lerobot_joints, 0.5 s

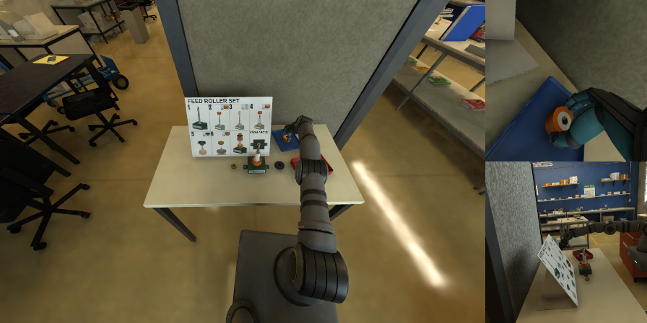R joints 4 80 -5 26 21 40 -26, 731 -24 841, 0 0 -100, 98 17 0, 39, tips 13 13 104, 21 64 105, 5 64 105. Torso joints 545. Base. Camera 15 166 1510, 61 6 -79, 10 -100 0
{"j1.pos": 4.3, "j2.pos": 79.8, "j3.pos": -5.0, "j4.pos": 25.9, "j5.pos": 20.6, "j6.pos": 39.6, "j7.pos": -25.6, "grip.pos": 48, "thumb_x.pos": 12.8, "thumb_y.pos": 13.2, "thumb_z.pos": 104.3, "index_x.pos": 20.5, "index_y.pos": 64.2, "index_z.pos": 105.1, "middle_x.pos": 5.4, "middle_y.pos": 64.4, "middle_z.pos": 104.8, "t1.pos": 544.8, "forward.pos": 0.0, "left.pos": 0.0, "turn_left.pos": 0.0}

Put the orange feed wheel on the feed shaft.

{"j1.pos": 4.2, "j2.pos": 71.6, "j3.pos": -4.3, "j4.pos": 34.1, "j5.pos": 20.7, "j6.pos": 39.8, "j7.pos": -27.2, "grip.pos": 30, "thumb_x.pos": 13.6, "thumb_y.pos": 28.0, "thumb_z.pos": 102.4, "index_x.pos": 19.6, "index_y.pos": 56.0, "index_z.pos": 104.1, "middle_x.pos": 5.4, "middle_y.pos": 57.2, "middle_z.pos": 103.8, "t1.pos": 544.9, "forward.pos": 0.1, "left.pos": 0.1, "turn_left.pos": 0.0}
